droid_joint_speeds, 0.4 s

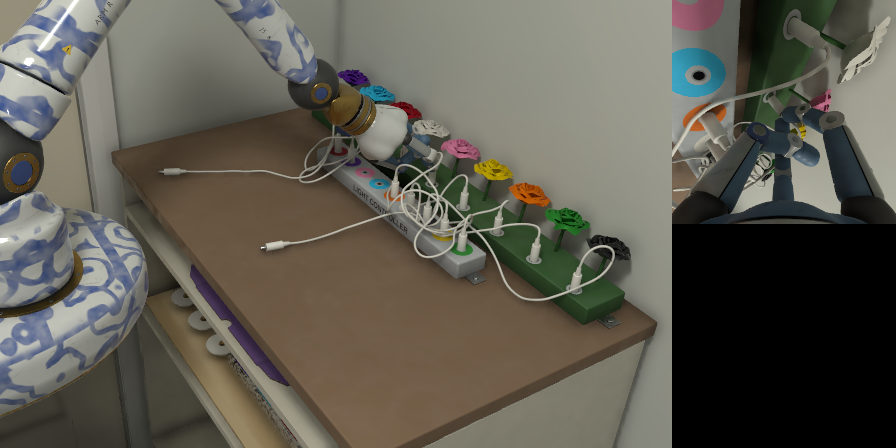R joints -23 43 -22 106 22 -15 4, 702 2 920, 75 -18 -63, 61 -17 77, 13, tips 0 29 102, 8 2 142, -8 2 142. Torso joints 539. Base. Camera -67 -922 1585, 45 70 -55, 85 -52 4

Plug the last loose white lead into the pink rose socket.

[0.00, -0.01, 0.00, 0.01, 0.00, 0.00, 0.00, 0.86, 0.000, 0.000, 0.000, -0.015, -0.003, -0.012, 0.014, -0.005, -0.011, 0.000, 0.000, 0.000, 0.000]
